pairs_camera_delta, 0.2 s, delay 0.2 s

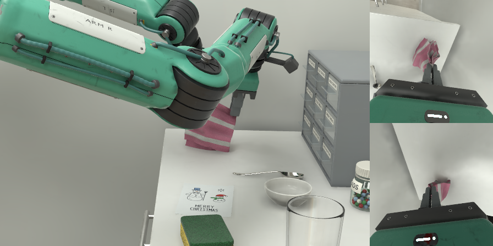R 111 -31 1360, -14 75 65, 1 65 -76, 3. L 38 -51 1352, 26 73 63, 1 -65 76, 3. Camera 440, 2 -96 -28

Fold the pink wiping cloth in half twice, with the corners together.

R: position x=+2 y=-14 z=+0 rotation rx=+0.0 ry=+0.2 rz=-0.1 grip=+1 | L: position x=+0 y=-10 z=-1 rotation rx=+0.1 ry=+0.0 rz=+0.0 grip=-3
